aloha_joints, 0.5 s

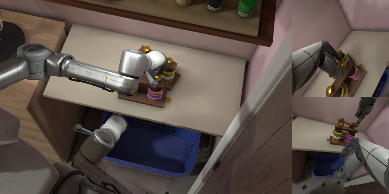R joints 12 32 -68 141 -15 -99 90, 385 -83 103, 6 25 -97, 98 -21 0, 44, tips 12 9 134, 16 92 135, 7 47 80, -11 43 71. L joints 59 9 -65 92 22 -86 70, 625 -155 176, 2 -1 -100, -97 25 -2, 10, tips 16 -32 134, 16 -69 135, 7 -49 68, -11 -47 60. Torso joints 861. Base. Camera 13 -385 1287, 41 18 -89, 44 -90 2
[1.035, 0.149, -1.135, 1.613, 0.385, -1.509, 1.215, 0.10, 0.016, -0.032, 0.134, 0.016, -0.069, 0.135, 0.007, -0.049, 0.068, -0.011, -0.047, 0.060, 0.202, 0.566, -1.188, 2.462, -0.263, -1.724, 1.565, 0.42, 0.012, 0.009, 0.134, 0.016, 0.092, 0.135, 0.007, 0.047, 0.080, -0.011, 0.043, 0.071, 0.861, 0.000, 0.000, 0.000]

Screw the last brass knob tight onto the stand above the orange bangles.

[1.013, 0.149, -1.151, 1.601, 0.364, -1.486, 1.219, 0.00, 0.017, -0.057, 0.125, 0.020, -0.045, 0.126, 0.007, -0.048, 0.067, -0.011, -0.047, 0.060, 0.202, 0.566, -1.189, 2.462, -0.263, -1.724, 1.565, 0.42, 0.012, 0.010, 0.134, 0.016, 0.092, 0.135, 0.007, 0.047, 0.080, -0.011, 0.043, 0.071, 0.861, 0.000, 0.000, 0.001]
